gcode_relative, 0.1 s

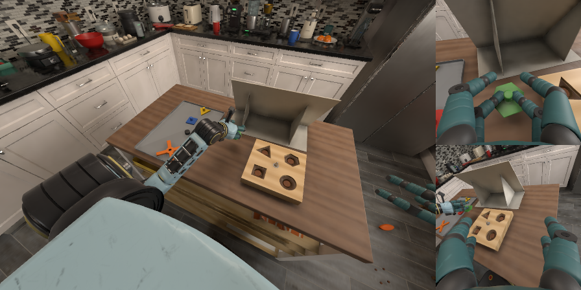R 464 -239 1113, 64 60 -47, 53 -80 -29, 112, tips 19 -66 131, 19 66 131, -19 66 131, -19 -66 131. L 547 247 972, 83 -4 -56, -5 -100 0, 36, tips 19 26 131, 19 -26 131, -19 -14 132, -19 13 132. Base. Head 35 51. Camera 114 43 1433, 51 36 -78, 57 -82 0

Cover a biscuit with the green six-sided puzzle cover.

T1 G91 G1 X0.0 Y-0.3 Z-0.1
T2 G91 G1 X3.6 Y-24.1 Z-0.1 A-0.2 B0.1 C-1.6 S35.3
